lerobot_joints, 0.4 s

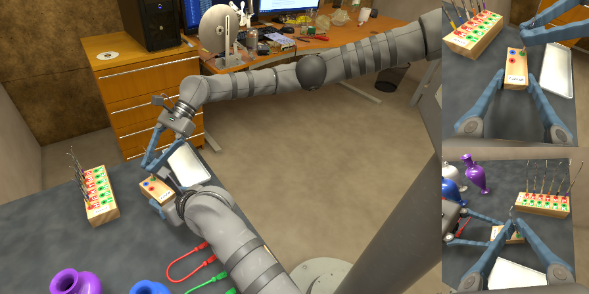R joints 61 1 -54 44 -108 58 -70, 724 139 94, 26 79 -56, 95 -32 0, 4. L joints 28 36 -38 97 -156 51 -3, 667 175 27, 71 -39 -59, -46 -89 3, 49. Camera 372 532 586, 26 -71 -66, -94 -34 -1
{"right_j1.pos": 60.6, "right_j2.pos": 1.1, "right_j3.pos": -53.7, "right_j4.pos": 44.5, "right_j5.pos": -107.8, "right_j6.pos": 57.7, "right_j7.pos": -69.8, "right_grip.pos": 3, "left_j1.pos": 27.7, "left_j2.pos": 36.2, "left_j3.pos": -38.2, "left_j4.pos": 96.5, "left_j5.pos": -155.6, "left_j6.pos": 51.1, "left_j7.pos": -2.6, "left_grip.pos": 39}

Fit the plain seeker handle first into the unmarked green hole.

{"right_j1.pos": 60.3, "right_j2.pos": 0.6, "right_j3.pos": -53.5, "right_j4.pos": 43.3, "right_j5.pos": -107.3, "right_j6.pos": 57.4, "right_j7.pos": -71.0, "right_grip.pos": 0, "left_j1.pos": 27.7, "left_j2.pos": 36.1, "left_j3.pos": -38.2, "left_j4.pos": 96.5, "left_j5.pos": -155.6, "left_j6.pos": 51.0, "left_j7.pos": -2.5, "left_grip.pos": 29}
